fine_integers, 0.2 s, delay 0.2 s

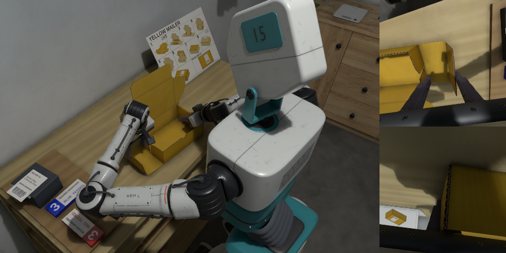R 520 -158 24, 77 -1 -64, 1 100 0, 9. L 485 141 88, 28 -6 -96, 1 100 -6, 66. Base. Camera -229 599 1025, 49 -52 -70, -73 -69 0
52049,-15832,2430,104,22610,-48,880,48543,14062,8782,24,28597,-863,6621,0,0,0

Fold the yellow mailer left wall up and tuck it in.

52246,-15863,2136,145,22311,-96,0,50549,19992,8439,-342,28463,-2796,2621,1,-1,0
